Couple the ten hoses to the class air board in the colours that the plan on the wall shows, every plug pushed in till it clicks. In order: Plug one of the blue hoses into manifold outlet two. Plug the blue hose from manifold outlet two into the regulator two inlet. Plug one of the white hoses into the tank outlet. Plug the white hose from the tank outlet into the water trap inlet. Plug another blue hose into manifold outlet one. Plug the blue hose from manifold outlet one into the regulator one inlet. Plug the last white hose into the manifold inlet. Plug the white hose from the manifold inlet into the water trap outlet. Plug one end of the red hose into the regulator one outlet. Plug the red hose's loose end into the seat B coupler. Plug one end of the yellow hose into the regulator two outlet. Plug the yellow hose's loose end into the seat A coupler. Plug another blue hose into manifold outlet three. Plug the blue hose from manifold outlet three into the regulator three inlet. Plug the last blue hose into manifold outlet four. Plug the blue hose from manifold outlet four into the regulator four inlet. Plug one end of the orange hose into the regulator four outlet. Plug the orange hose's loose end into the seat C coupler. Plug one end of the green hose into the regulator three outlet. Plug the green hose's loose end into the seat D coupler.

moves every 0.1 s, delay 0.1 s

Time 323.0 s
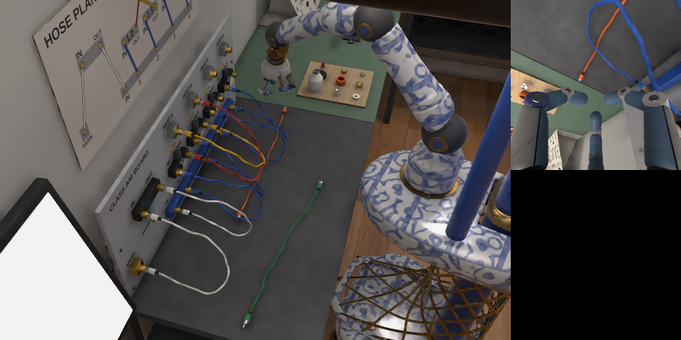C546 R516766597500596527406490533027t500479632i518511632m481511632e570668532

R513528522502536502500
R512529521503536502500
R511532519503536502500
R510533515503535502500
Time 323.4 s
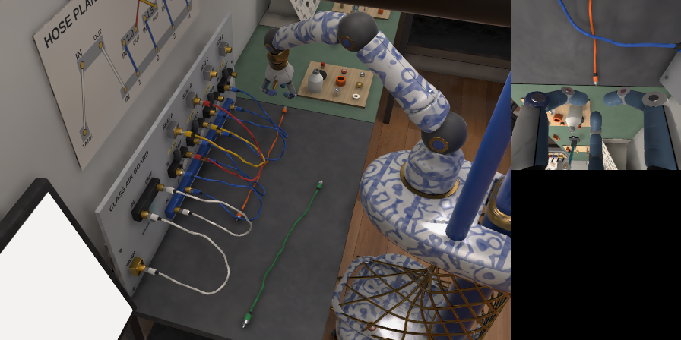C546 R523779607512596525442486580027t500479632i518511632m481511632e560681537

R507535512503526502500
R505536508502515501500
R503532504501507501500
R501526502
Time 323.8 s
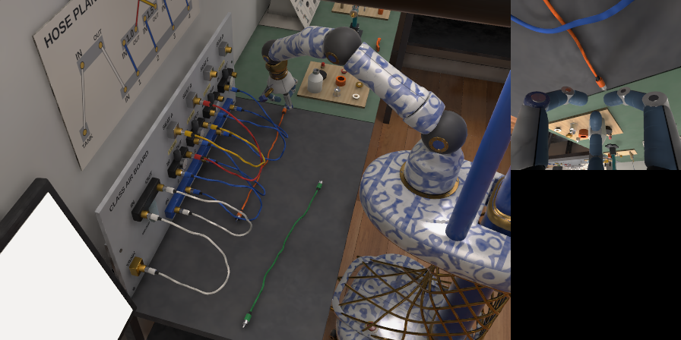C546 R526794611518596523471483594027t500479632i518511632m481511632e555693541

R500515500
R500506500500499500500
hold
hold
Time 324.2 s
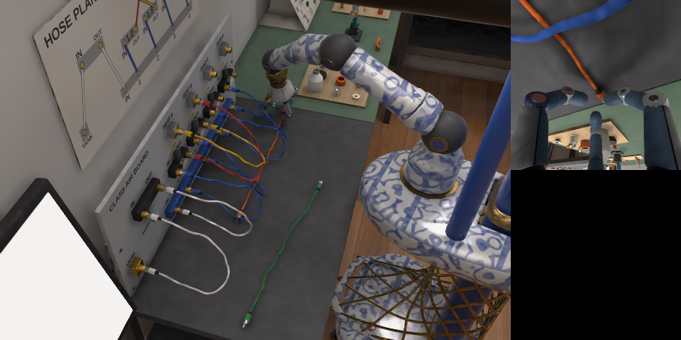C546 R526800612518596523472483594027t500479632i518511632m481511632e554695542

hold
R500500501500501500500
R500502502
R500504504500502500500
R500505504500502500500
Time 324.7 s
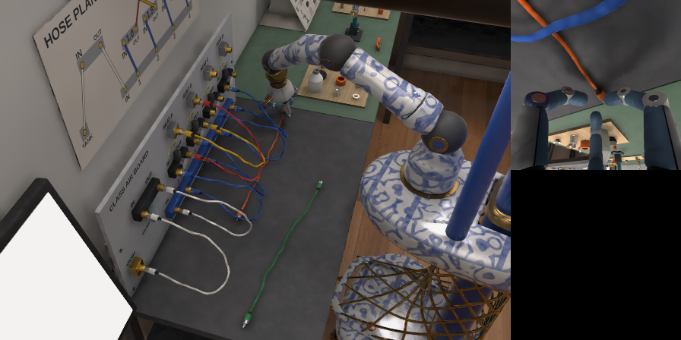C546 R526800612518596523473483595027t500479632i518511632m481511632e554697542

R501505504500502500500
R500504504500502500500
R500504504500502500500
R500504502
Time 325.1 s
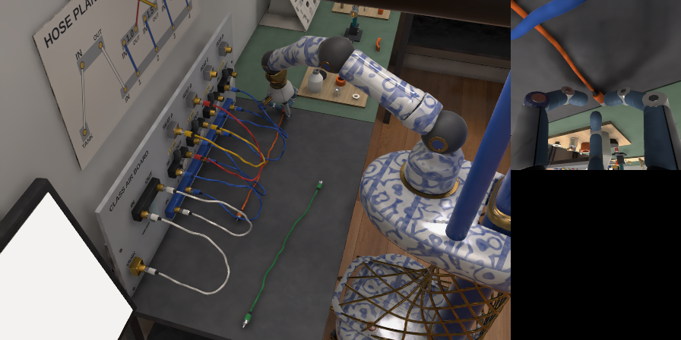C546 R526802614519596522476483596027t500479632i518511632m481511632e553699544

R500504501
R500504500
R500505500
R500505500
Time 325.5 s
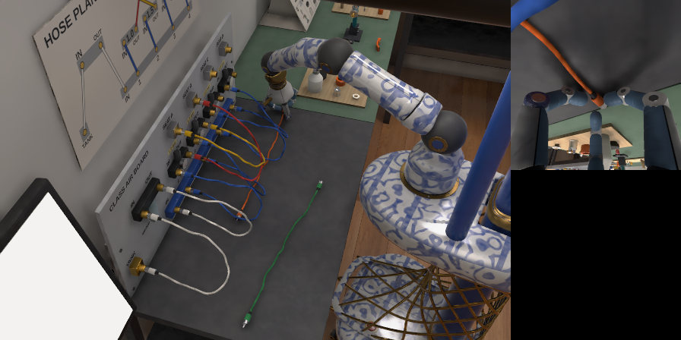C546 R526804614519596522477483596027t500479632i518511632m481511632e553700544

R500504500
R500504500
R500504500
R500500500
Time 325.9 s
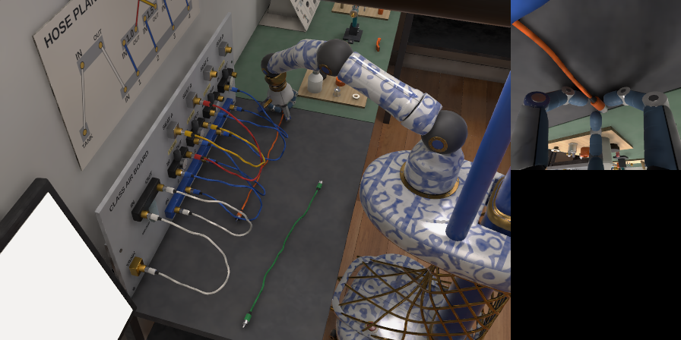C546 R526805614519596522476483596026t500479631i518511632m481511632e553702545

R500499500t500499502i501500501
hold
hold
Rt500499501
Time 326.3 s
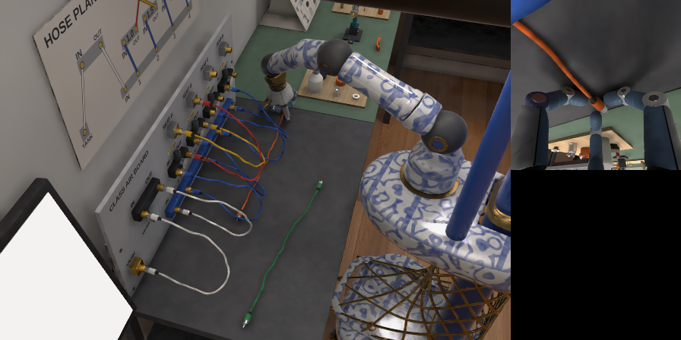C546 R526805614519596522476483596027t500479632i519511633m481511632e553701545

hold
Rt500503501i497498500m503498501
R500501500501502500500t500504500i495497499m504498500
R500502500501503501500t500504500i495497500m504498500
R500502500t500504500i495498500m505497500
R500502500500501500500i498499500
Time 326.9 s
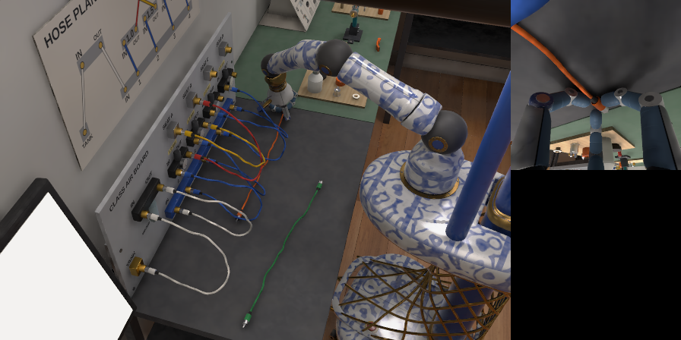C546 R526805614519596522479482596017t500484632i514508633m485509633e553701544

Rt500498500m501500499
Rt500506496i489493492m510495492
Rt500512492i481489485m518490485
Rt500516489i477487480m522488480
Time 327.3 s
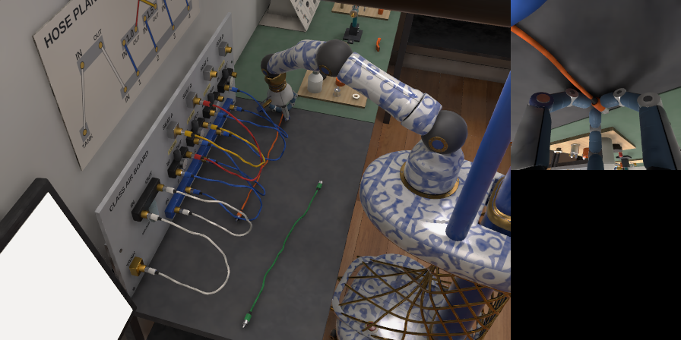C546 R526806614519596522480482596012t500487630i513508632m487504631e552702544

R501501500t500513491i478487481m521491482
R501499500t500510494i481486485m517498489
R500496500t500507497i488486490m513502494
R500492500
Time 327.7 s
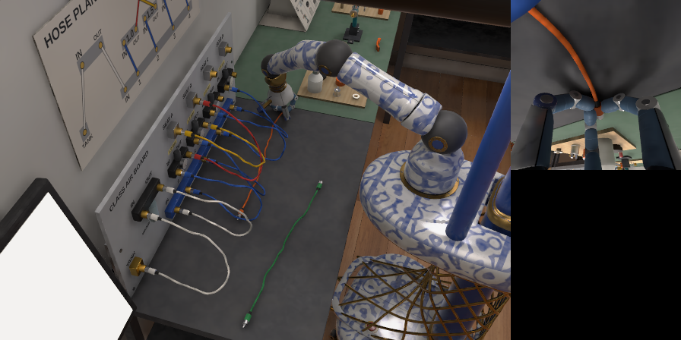C546 R526805614520596522480482596007t500490629i507512631m490497628e553702544

R500488500t500507496
R500484500m513502492
R500481500
R500482500
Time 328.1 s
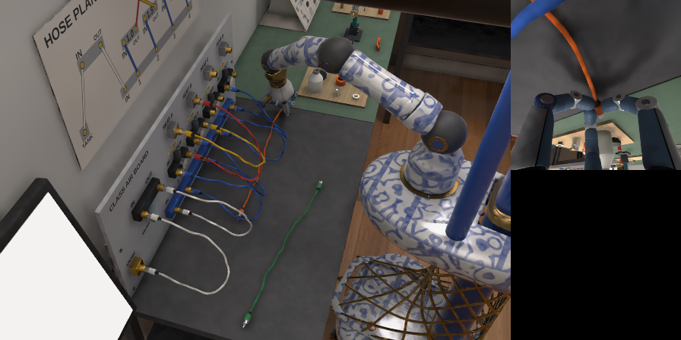C546 R526799614519596522479482596007t500490630i507512631m490497629e554698543

R500488500
hold
hold
hold
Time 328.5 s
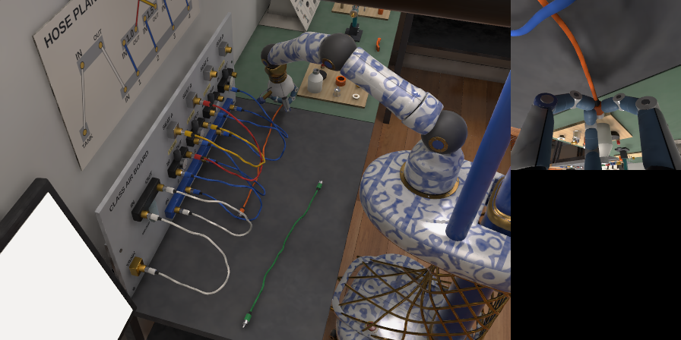C546 R526797614520596522479482596007t500490630i507512631m490497629e554696543

R501488499
R504477497
R513470490
R524471482500499500500
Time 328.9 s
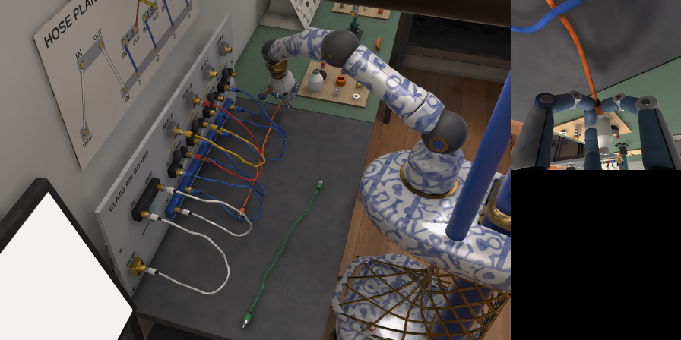C546 R528789612519596522479482596007t500490630i507512631m490497629e556689540

R537478472500496499500t500508494i487485487m514501491
R546486464499492499500t500509493i485484485m516500489
R551492460498487499500t500511492i484483483m518499487
R553494459498483498500t500512491i483482482m518499486
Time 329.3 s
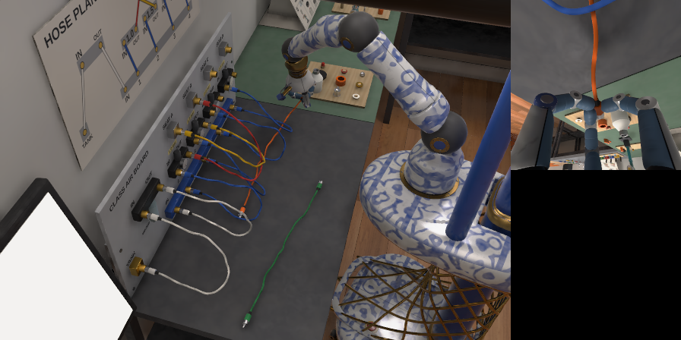C546 R546782599517596524469482593007t500490630i507512631m490496629e566670530

R553488461498481498500
R551478466498480498500
R544463478498480498500
R535451490498480497500
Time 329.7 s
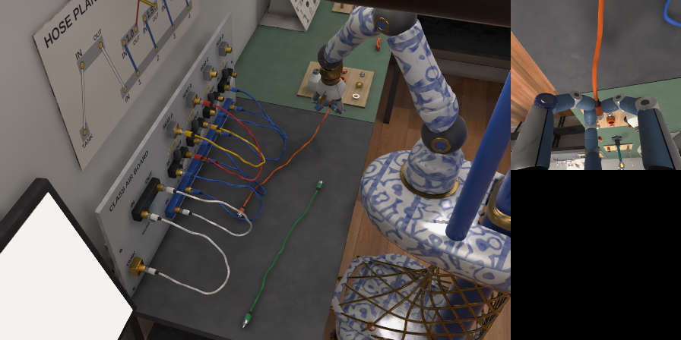C546 R566773585511596527443484581007t500490630i507512631m490496628e586654520

R526442501498480497500
R519437508499480497500
R515435511499480497500
R514436512499480497500
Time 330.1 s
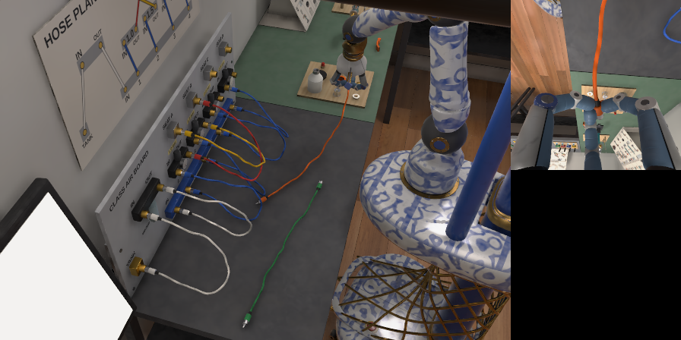C546 R575748586506596528422487561007t500490630i507512631m490496628e610646511

R514436513499480497500
R514436513499480498500
R512436513500480498500
R507439513500480497500
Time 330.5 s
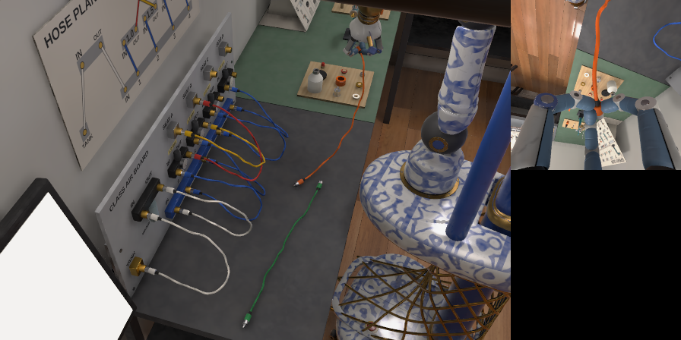C546 R580721591500596528407489536007t500490630i506512631m490496628e621644505

R486457513500480497500
R463481512500479497500
R450509508500479498500
R447528504500480498500
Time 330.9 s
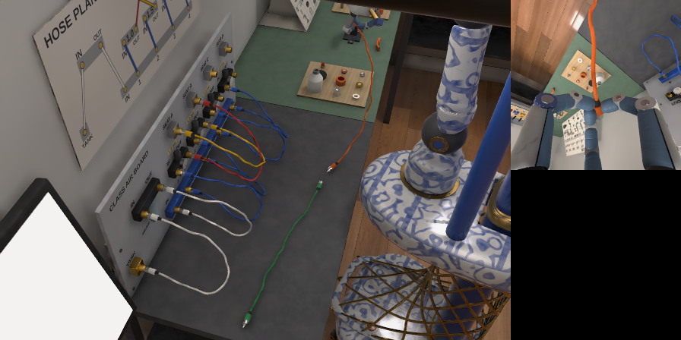C546 R569712596495596527400493507007t500490629i506512631m490496628e614645510

R447538502501480499500
R447540502501479499500
R448540501501479499500
R447540501501480499500
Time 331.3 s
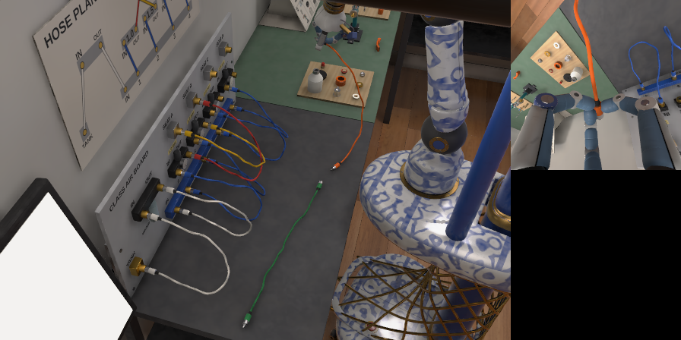C546 R547728597490596525403496478007t500490629i506512631m490496628e599649517

R447541502502480500500
R447540504502481500500
R447540506501486500500e459525519
R448539508501491501500e458529519
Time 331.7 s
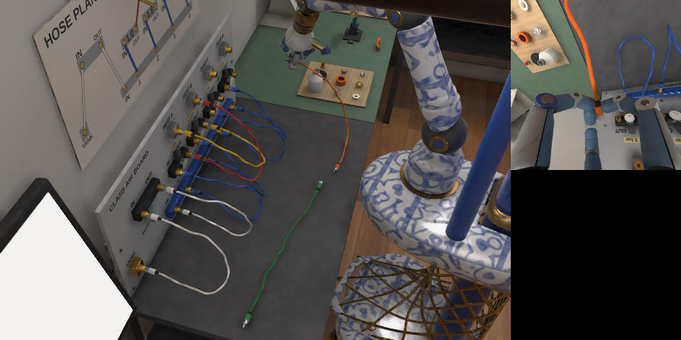C546 R524745599486596523411498454007t500490629i506512631m490496628e582657525

R451537511501495501500
R454533513
R458527512
R464520511
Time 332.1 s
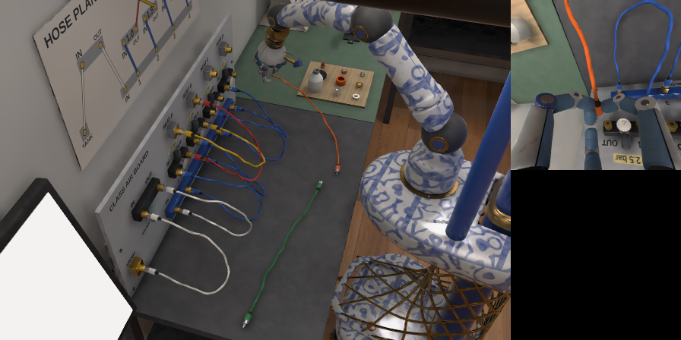C546 R507757603485596523413499450007t500490629i506512631m490496628e570668531

R471513509
R477508508
R487504504t500510493i486482484m517500488
Rt500507496i490484489m513502493
